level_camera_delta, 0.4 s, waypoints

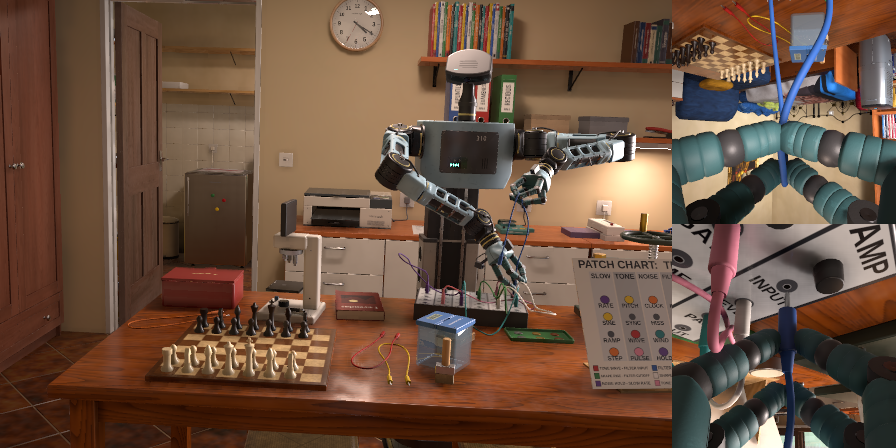R 558 450 1915, 50 74 -45, 68 -1 74, 5, tips 19 -8 131, 19 13 131, -19 5 130, -19 -5 130. L 543 202 1898, -59 50 -64, 74 0 -67, 0, tips 19 4 109, 19 -7 110, -19 -6 129, -19 7 129. Base. Camera 1319, 1 15 99, 100 -3 0

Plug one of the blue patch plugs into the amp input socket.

R500500500500500500495t500515493i500475487m500480488r500520488 Lt500486488i500521478m500503499r500496499
